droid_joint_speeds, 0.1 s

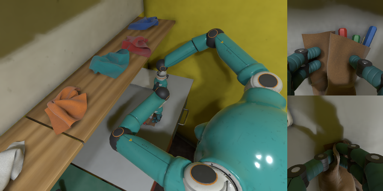R joints 111 57 -115 87 112 -53 -145, 542 -204 843, 2 10 -100, -99 -13 -4, 0, tips 0 -8 146, 12 9 147, -12 9 148. L joints 90 25 -73 96 -123 94 105, 477 -27 848, 32 9 -94, 90 27 33, 43, tips 0 30 145, 12 -30 146, -12 -30 146. Torso joints 452. Base. Camera 50 418 1659, 50 -49 -71, -75 -66 -7

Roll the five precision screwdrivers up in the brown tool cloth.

[0.00, 0.00, 0.00, 0.00, 0.00, 0.00, 0.00, 1.00, 0.000, 0.000, 0.000, 0.000, 0.000, 0.000, 0.000, 0.000, 0.000, -0.01, 0.00, -0.01, 0.00, -0.01, -0.01, 0.00, 0.66, 0.000, 0.000, 0.000, 0.000, 0.000, 0.000, 0.000, 0.000, 0.000, 0.000, 0.000, 0.000, 0.00]
